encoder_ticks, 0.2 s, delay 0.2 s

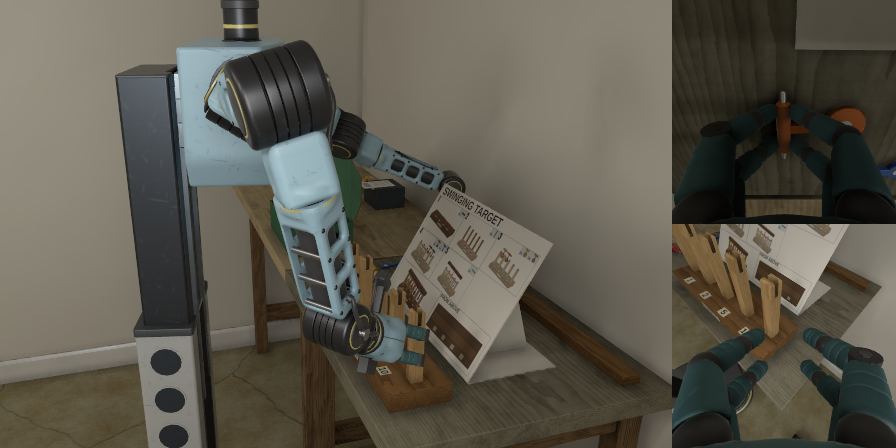R joints -33 108 -41 119 54 37 82, 298 -294 170, 49 67 -55, 84 -54 9, 35, tips 19 -26 131, 19 26 131, -19 25 131, -19 -25 131. L joints 44 29 -50 38 55 -67 15, 529 365 15, -1 0 -100, -97 -24 1, 8, tips 18 11 131, 19 -13 130, -19 -12 131, -19 12 131. Torso joints 850. Base. Camera 145 -1137 669, 6 94 -33, 100 -6 0
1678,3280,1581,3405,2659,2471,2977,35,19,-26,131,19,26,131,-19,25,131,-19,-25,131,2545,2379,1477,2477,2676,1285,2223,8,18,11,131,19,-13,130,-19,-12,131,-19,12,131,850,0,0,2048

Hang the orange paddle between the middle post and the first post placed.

1679,3281,1578,3406,2661,2473,2973,35,19,-26,131,19,26,131,-19,26,131,-19,-26,131,2455,2552,1509,2807,2675,1222,2352,0,18,2,127,19,2,124,-19,3,124,-19,-3,124,850,0,0,2048
